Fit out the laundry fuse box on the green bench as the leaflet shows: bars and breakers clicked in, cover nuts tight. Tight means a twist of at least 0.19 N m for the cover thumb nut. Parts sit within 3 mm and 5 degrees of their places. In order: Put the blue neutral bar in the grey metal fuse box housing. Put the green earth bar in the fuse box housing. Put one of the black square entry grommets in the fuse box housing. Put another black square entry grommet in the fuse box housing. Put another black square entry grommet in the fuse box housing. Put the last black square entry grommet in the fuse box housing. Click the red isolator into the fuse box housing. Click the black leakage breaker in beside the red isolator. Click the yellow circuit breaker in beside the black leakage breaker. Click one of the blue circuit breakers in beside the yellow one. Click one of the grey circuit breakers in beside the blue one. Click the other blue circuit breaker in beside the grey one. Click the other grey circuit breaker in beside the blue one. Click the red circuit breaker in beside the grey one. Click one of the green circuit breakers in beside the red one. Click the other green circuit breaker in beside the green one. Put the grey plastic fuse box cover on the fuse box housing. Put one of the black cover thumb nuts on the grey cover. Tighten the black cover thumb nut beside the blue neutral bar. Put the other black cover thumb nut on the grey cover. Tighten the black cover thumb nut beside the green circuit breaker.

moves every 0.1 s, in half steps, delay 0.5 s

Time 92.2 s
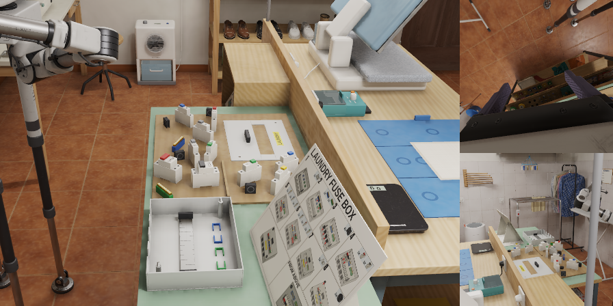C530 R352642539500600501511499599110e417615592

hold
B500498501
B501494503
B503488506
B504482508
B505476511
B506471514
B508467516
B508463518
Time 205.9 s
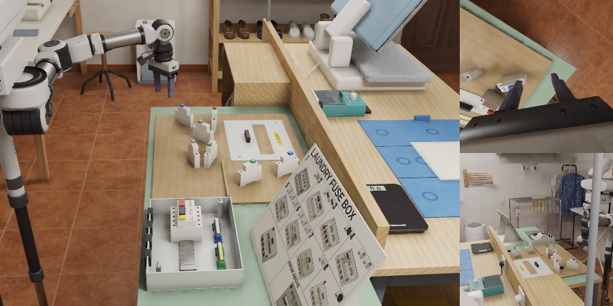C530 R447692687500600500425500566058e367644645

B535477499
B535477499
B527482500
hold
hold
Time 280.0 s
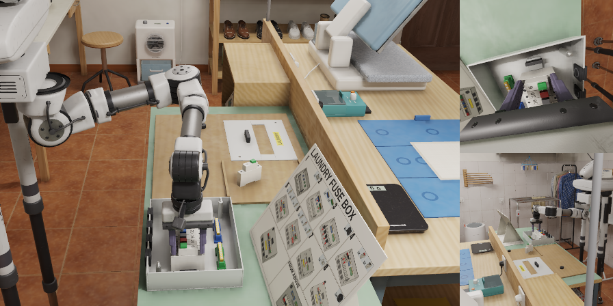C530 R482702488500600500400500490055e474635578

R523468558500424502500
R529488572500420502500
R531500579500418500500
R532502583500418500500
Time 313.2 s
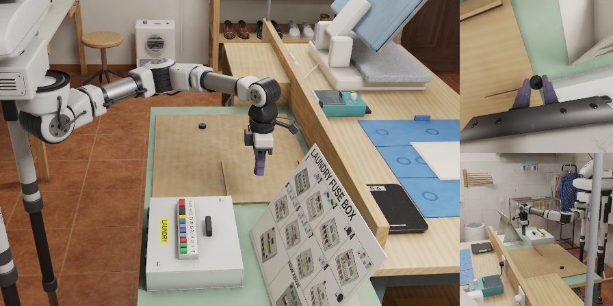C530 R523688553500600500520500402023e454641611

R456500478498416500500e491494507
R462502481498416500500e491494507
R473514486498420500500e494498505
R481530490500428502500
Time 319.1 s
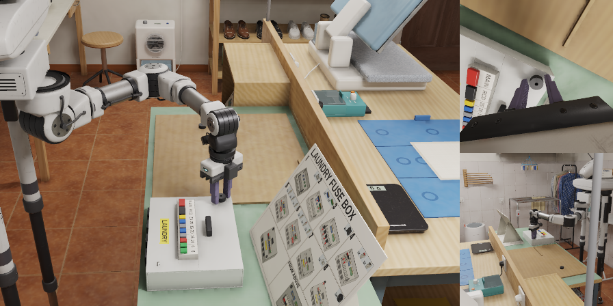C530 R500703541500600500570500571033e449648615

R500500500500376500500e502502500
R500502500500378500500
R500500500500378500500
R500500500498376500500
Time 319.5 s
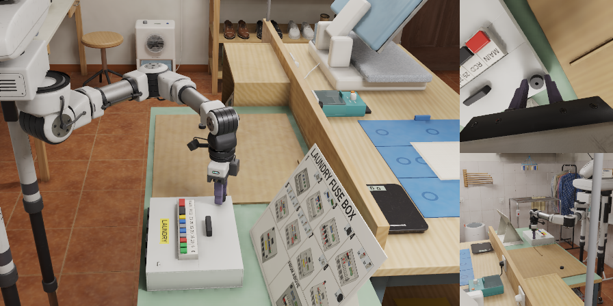C530 R500702541500600500502500600033e449648616

R500500500498376498500
R500500500498378498500
R500500500500378500500
R500500500498378500500e500502500
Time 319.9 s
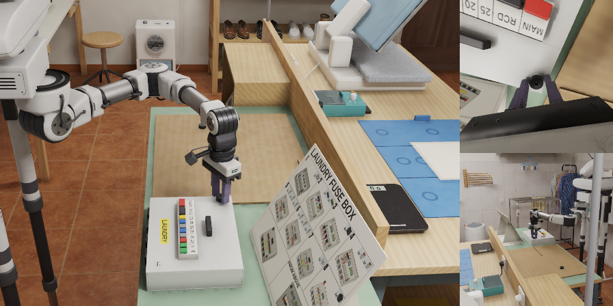C530 R500702541500600500424500565033e449647615

R500500500498378500500
R500500500498376500500
R500500500500376500500
R500500500500378500500
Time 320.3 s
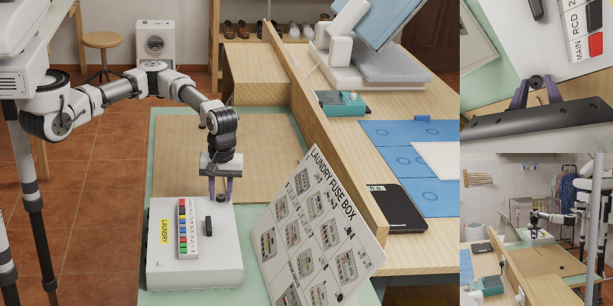C530 R500702541500600500402500482033e449646615

R500500500500378500500
R500500500498378498500e498498500
R500500500498378498500
R500500500498376500500
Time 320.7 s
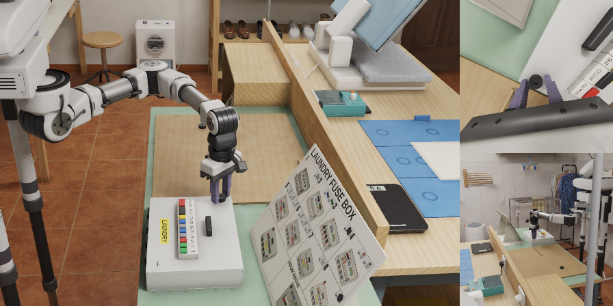C530 R500702541500600500452500412033e449645615

R502498500500376500500e504496498
R500500500500378500500
R500500500498378500500
R500502500498376500500
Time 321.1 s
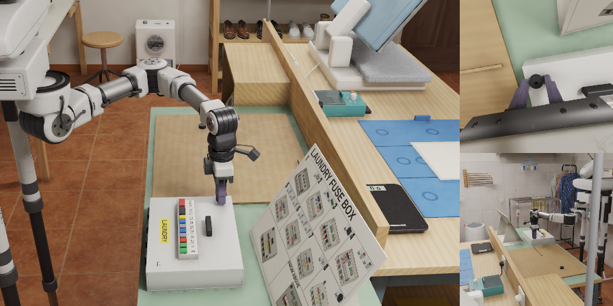C530 R500703541500600500537500407033e448645616

R500500500500384500500
R500500500500426500500
hold
hold
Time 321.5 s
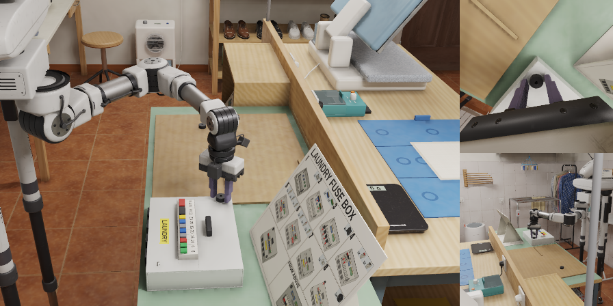C530 R500702541500600500595500470033e449643615

R500500500500500500500
hold
hold
R500500500500500500467
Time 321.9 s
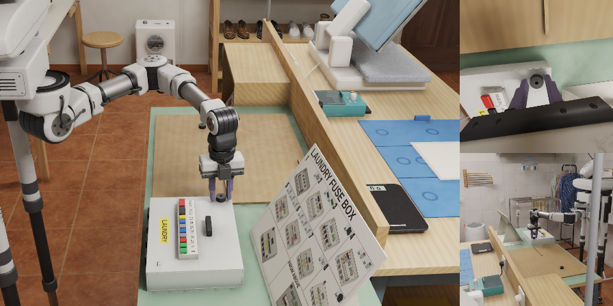C530 R500702541500600500597500525033e449642615

hold
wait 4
R498500500500508500500
R498500500500550500500
R498500500500594500500e500512500
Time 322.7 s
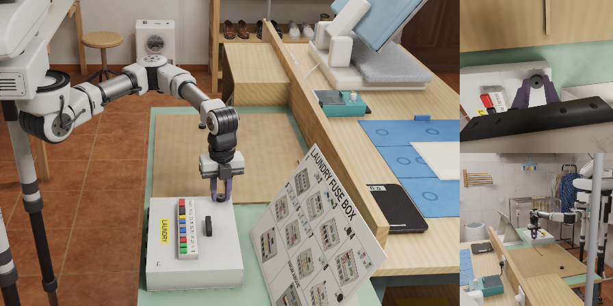C530 R501702541500600500597500525025e449642615

R498500500502618500500
R498500500502624500500
R498500500502624500500
R498500500502624500500
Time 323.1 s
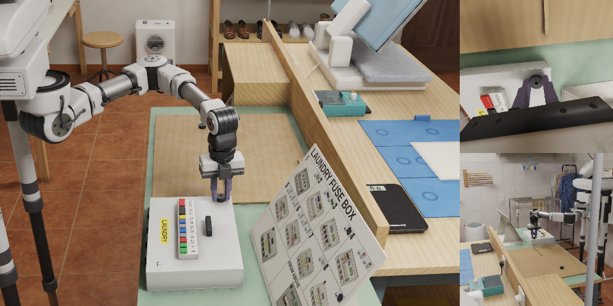C530 R501702541500600500599500512025e448642615

R498500500502624502500e502512500
R498500500502624502500
R498500500502624502500
R500500500502624500500
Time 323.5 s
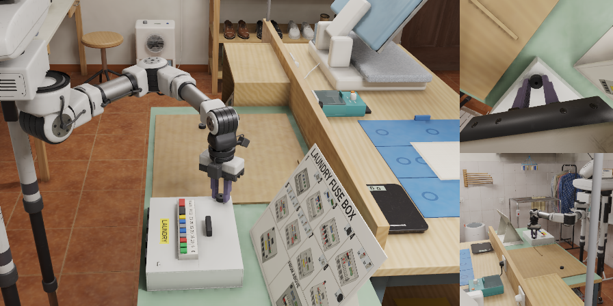C530 R500702541500600500574500433025e448644616

R500500500502624500500
R500500500502624500500e502508498
R498500500502624500500
R498500500504624500500
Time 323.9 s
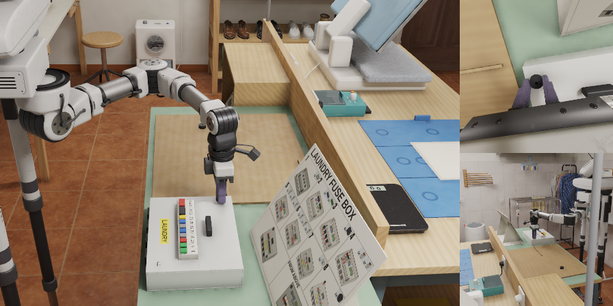C530 R500702541500600500505500400025e449645616

R498500498504622500500
R498500498502622500500
R498500498502624500500
R498500498502624500500e502510500
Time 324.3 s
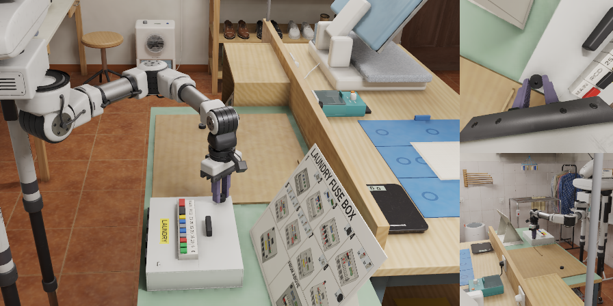C530 R500702541500600499419499442025e448647616

R498500498502624500500
R498500498502622500500
R498500498502622500500
R498500498502624502500
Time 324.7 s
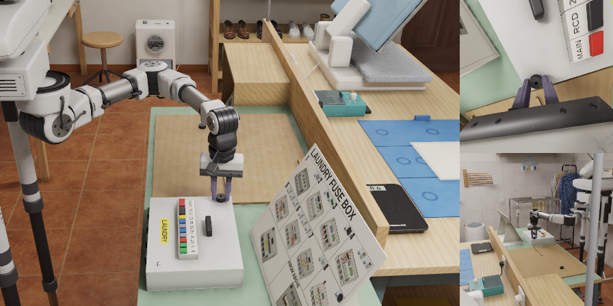C530 R501703542500600500403500526025e449646616

R498500498502624502500e502510500
R498500500502622502500
R498500500502622502500
R498500500502616502500
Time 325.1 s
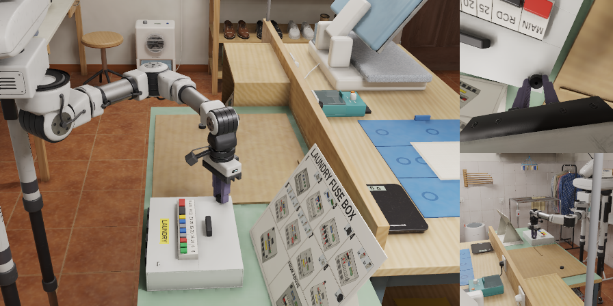C530 R501703541501600500459500591025e449647616

R498500500502574500500
R498500500502530500500
hold
hold
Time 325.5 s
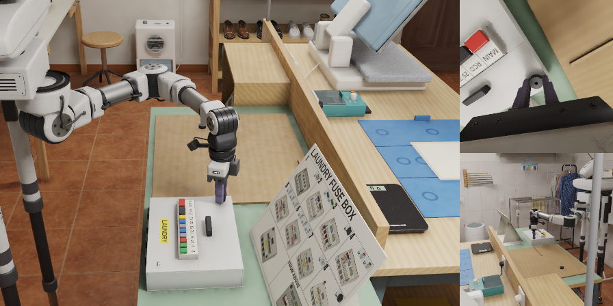C530 R501703541500600499544500590024e449648616

R498500500502498500510
R498500500502498500509
hold
hold
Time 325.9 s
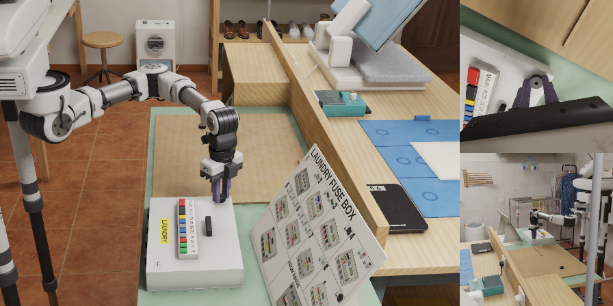C530 R501703541500600499572500570024e449648616

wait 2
R500500500500492500500
R500500500500450500500
R500500500498406500500
R500500500498382500500e500504500
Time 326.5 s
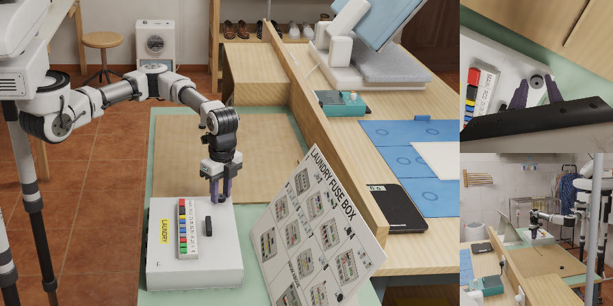C530 R500703541500600500571500570033e449648615

R500500500498378500500
R500500500500378500500
R500500500500378500500
R500500500498376500500
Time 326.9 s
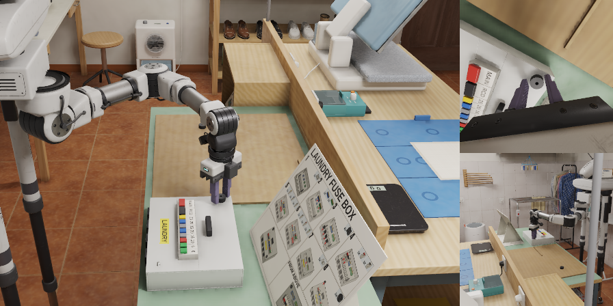C530 R500703541500600500553500585033e449648615

R500500500498376500500e500504500
R500500500500376500500
R500500500500378498500
R500500500500378498500
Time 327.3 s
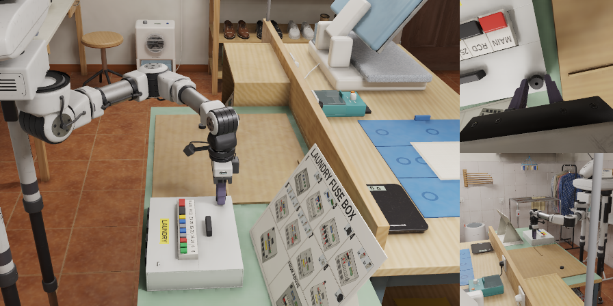C530 R500703541500600500469500595033e449647615

R500500500498378500500
R500500500498376500500
R500500500498376500500
R500500500500378498500e500500500
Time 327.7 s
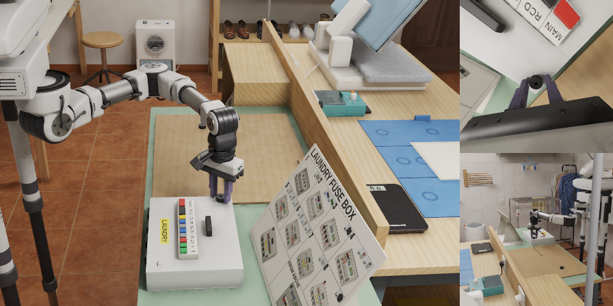C530 R500703541500600500411500546033e449647615

R500500500500378498500
R500500500498378500500
R500498500498378500500
R500500500498376500500e500500500
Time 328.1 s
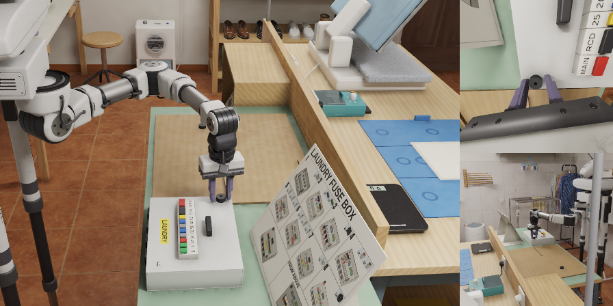C530 R500703541500600500408500460033e449646615

R500500500500376500500
R500500500500378500500
R500500500500378498500
R500500500498378498500
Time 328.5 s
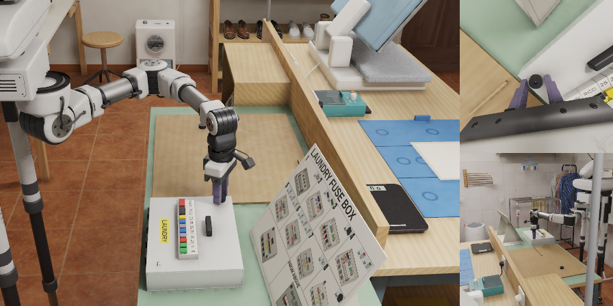C530 R500703541500600500483500401033e449645615

R500500500498376500500e500502500
R500500500498376500500
R500500500500386500500
R500500500500426500500
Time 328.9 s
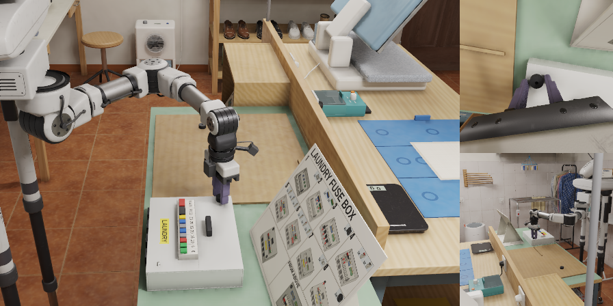C530 R500703541500600500566500425033e449644615

hold
hold
hold
R500500500500500500467
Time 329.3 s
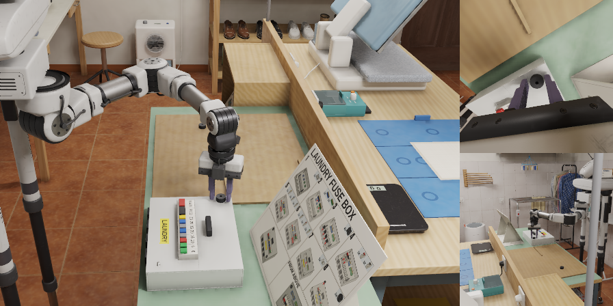C530 R500703541500600500600500503033e449643616

hold
hold
hold
hold
hold
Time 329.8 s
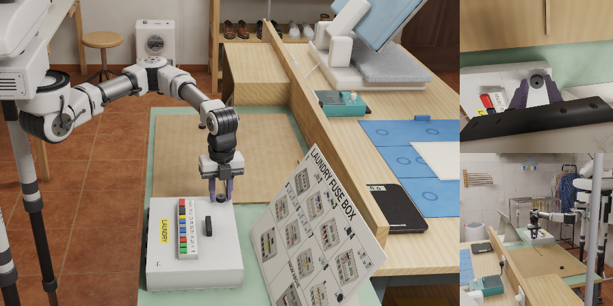C530 R500703541500600500597500525033e449643615

R498500500500526500500
R498500500500574500500
R498500500502610502500
R498500500502622502500
R498500500502624500500e500508500
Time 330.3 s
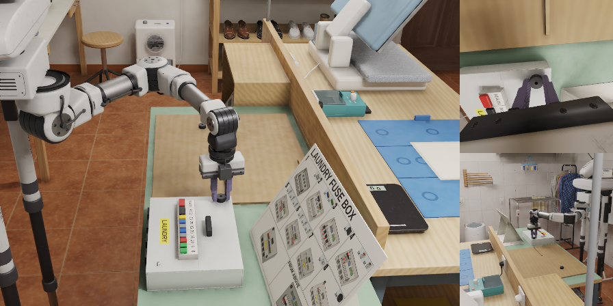C530 R501703541500600500597500525025e449643615

R498500500502624500500
R498500500502624502500
R498500500502622502500
R500500500502622502500e502512500
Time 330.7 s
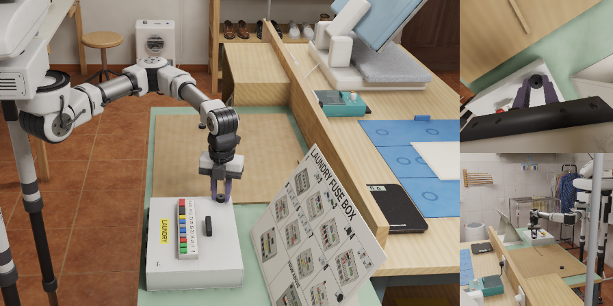C530 R500703541500600500592500460025e449643615

R500500500502622502500
R500500500502624500500
R500500500502624500500
R500500500502622500500
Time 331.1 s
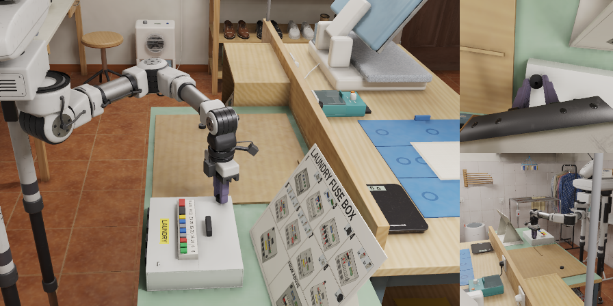C530 R500703541500600500527500404025e448645616

R500500500502622500500
R500500498502624500500e502508500
R498500498502624498500
R498500498502622498500
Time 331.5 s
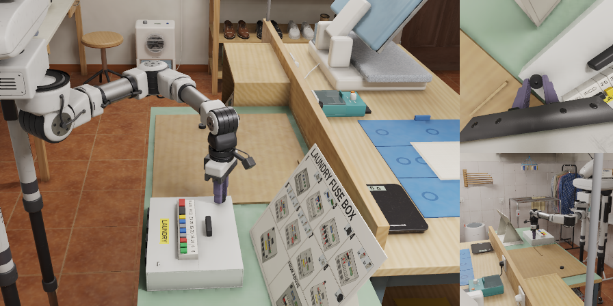C530 R500703541500600499442499418025e448646616

R498500498502622500500
R498500498502624500500e502506498
R498500498500624500500
R498500498500624502500
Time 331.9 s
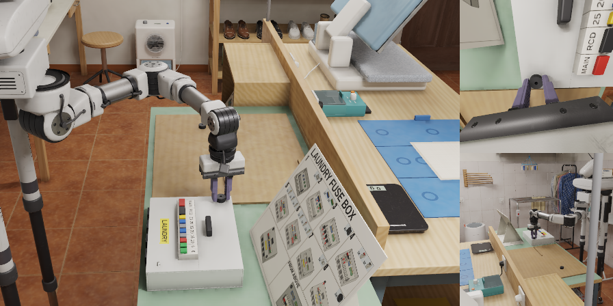C530 R500703541500600500400500493025e449647616

R498500498502622502500
R498500498502622502500
R498500500502624500500
R498500500502624500500
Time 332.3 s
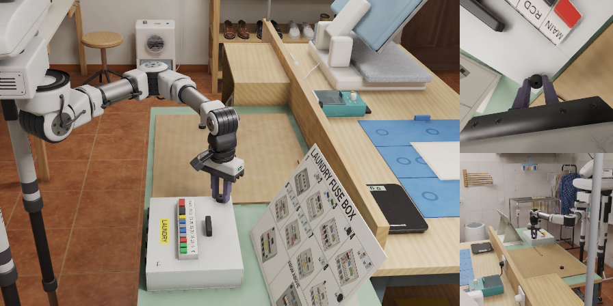C530 R501703541500600500431500573025e449648616

R498500500502622500500e504508498
R498500500502596500500
R498500500502550500500
hold
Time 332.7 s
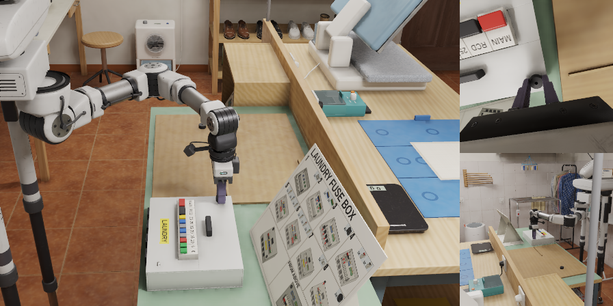C530 R501703541500600499513501599025e449648616

hold
hold
R498500500502500500510
R498500500502500500508
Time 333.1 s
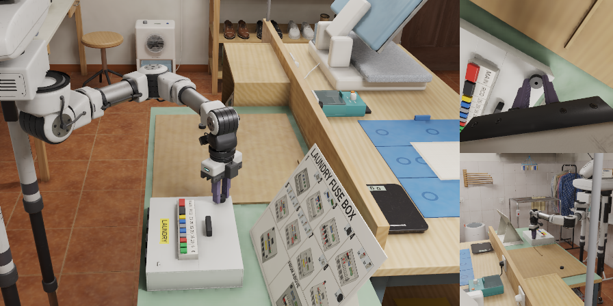C530 R501703541500600499571501571025e449649616

hold
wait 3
R500500500500472500500
R500500500500426500500
R500500500500390500500
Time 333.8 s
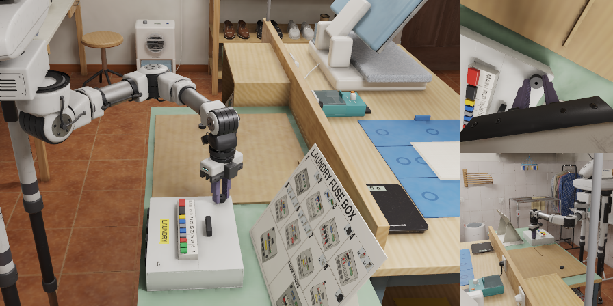C530 R500703541500600499572501570033e449649616

R500500500498378500500
R500500500498378500500e500504500
R500500500498378500500
R500500500500376500500
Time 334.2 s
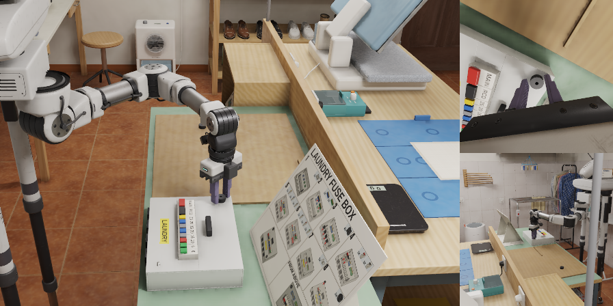C530 R500703541500600500561500579033e449648615

R500500500500376500500
R500500500500378498500
R500500500498378498500e498504502
R500500500498378500500
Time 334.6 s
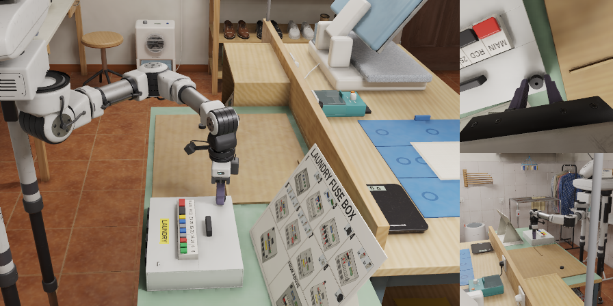C530 R500703541500600500479500598033e449648615

R500500500498376500500
R500502500498376500500
R500500500498378500500
R500500500500378500500
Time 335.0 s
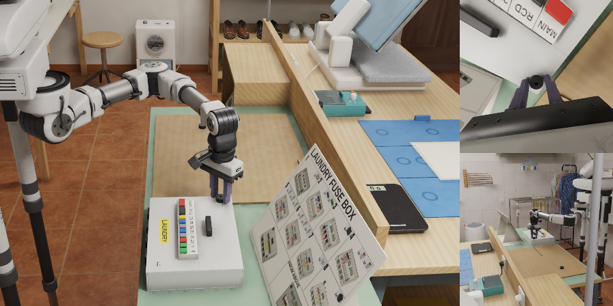C530 R500703541500600501411500546033e449647615

R500500500500378500500
R500500500500376498500
R500500500498376498500e498500500
R500500500498378500500
